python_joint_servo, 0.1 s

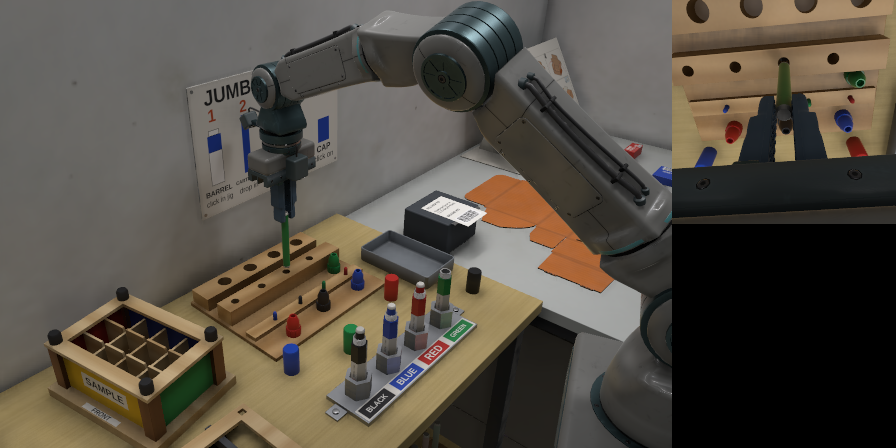R joints 0 45 -23 72 17 67 -6, 665 -141 152, 0 0 -100, -30 -95 -1, 12. Torso joints 511. Camera 204 667 652, 36 -79 -49, -91 -41 0
arm.servo_j([0.006, 0.779, -0.396, 1.250, 0.305, 1.166, -0.112])
arm.gripper.move(0.012)
torso.move(0.511)

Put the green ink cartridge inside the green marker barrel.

arm.servo_j([-0.005, 0.675, -0.410, 1.308, 0.276, 1.211, -0.116])
arm.gripper.move(0.010)
